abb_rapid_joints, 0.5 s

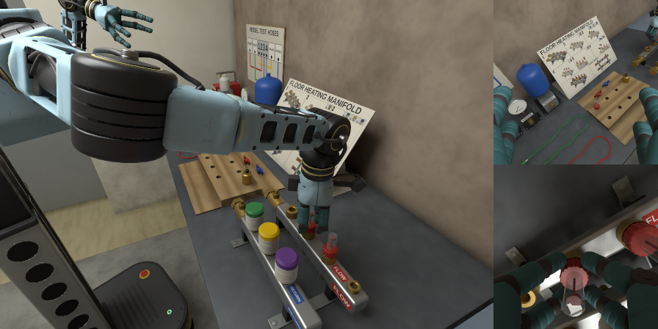R joints 13 88 -32 83 91 -70 134, 381 -570 107, 0 1 -100, -78 -63 -1, 12, tips 18 -16 131, 19 12 130, -19 15 131, -19 -9 129. L joints 25 40 14 143 -94 89 -102, 397 154 449, 54 -72 -44, -84 -49 -24, 112, tips 19 66 131, 19 -66 131, -19 -66 131, -19 66 131. Torso joints 766. Base. Camera 24 -773 514, 56 63 -54, 73 -68 -4
T_ROB_R: MoveAbsJ [12.6,88.1,-32.2,82.7,90.9,-70.1,134.1], vmax, fine, tool0;
T_ROB_R: g_MoveTo 12.0;
T_ROB_R: Set_thumb [18.3,-15.9,130.9];
T_ROB_R: Set_index [18.6,12.3,130.2];
T_ROB_R: Set_middle [-18.6,15.3,131.0];
T_ROB_R: Set_ring [-18.6,-8.7,128.7];
T_ROB_L: MoveAbsJ [25.1,39.7,14.5,142.6,-93.5,88.8,-102.4], vmax, fine, tool0;
T_ROB_L: g_MoveTo 111.7;
T_ROB_L: Set_thumb [18.6,66.1,131.0];
T_ROB_L: Set_index [18.6,-66.2,131.0];
T_ROB_L: Set_middle [-18.6,-66.2,131.0];
T_ROB_L: Set_ring [-18.6,66.1,131.0];
Set_torso [765.6];
Set_base [0.0,0.0,0.0];

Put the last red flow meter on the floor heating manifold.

T_ROB_R: MoveAbsJ [16.6,93.0,-26.6,92.3,93.1,-80.1,125.5], vmax, fine, tool0;
T_ROB_R: g_MoveTo 21.2;
T_ROB_R: Set_thumb [18.1,-18.2,131.4];
T_ROB_R: Set_index [18.6,18.8,131.0];
T_ROB_R: Set_middle [-18.6,17.9,131.0];
T_ROB_R: Set_ring [-18.6,-18.7,131.5];
T_ROB_L: MoveAbsJ [25.1,39.7,14.4,142.5,-93.6,88.8,-102.5], vmax, fine, tool0;
